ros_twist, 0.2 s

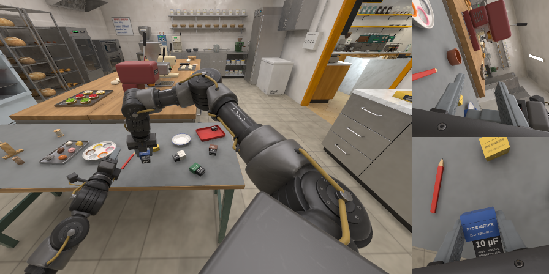R 660 -215 938, 31 0 -95, -43 -89 -14, 44. L 692 -114 979, 78 -63 0, -32 -39 86, 46. Camera 110 -63 1392, 56 -58 -59, -72 -69 0

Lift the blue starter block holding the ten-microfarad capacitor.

right_twist: {linear: {x: 0.217, y: 0.082, z: 0.123}, angular: {x: 0.69, y: -0.39, z: -0.45}}
right_gripper: {position: 0.034}
left_twist: {linear: {x: 0.000, y: 0.000, z: 0.000}, angular: {x: 0.00, y: 0.00, z: 0.00}}
left_gripper: {position: 0.046}
